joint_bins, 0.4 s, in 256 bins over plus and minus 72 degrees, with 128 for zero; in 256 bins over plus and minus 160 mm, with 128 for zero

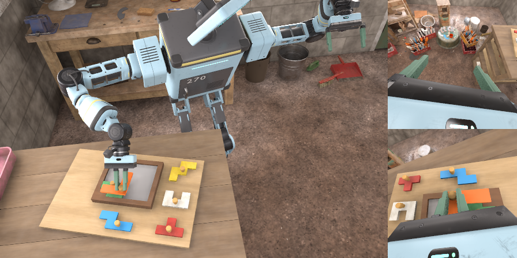R joints -6 99 20 120 -139 53 77, 530 -492 98, 70 -25 -67, -34 -94 0, 19. L joints 6 78 77 114 -79 93 -6, 386 496 370, 75 -23 -62, -39 -91 -13, 110. Torso joints 393. Base. Camera 1222 -360 1078, -66 16 -74, 31 95 -6

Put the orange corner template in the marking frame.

103 156 141 127 122 128 161 1 128 128 128 128 128 128 128 255 128 128 128 128
